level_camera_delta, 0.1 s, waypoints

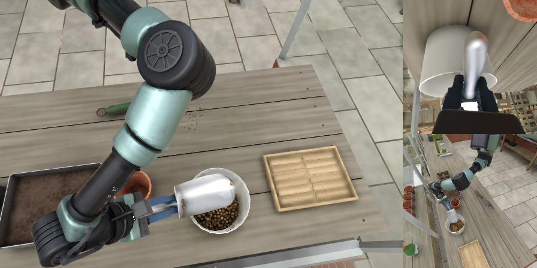R -52 550 91, 61 72 32, -27 -19 95, 17. Camera 693, 2 90 44, 100 -2 0

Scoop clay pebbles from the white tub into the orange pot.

R496494498497500515483
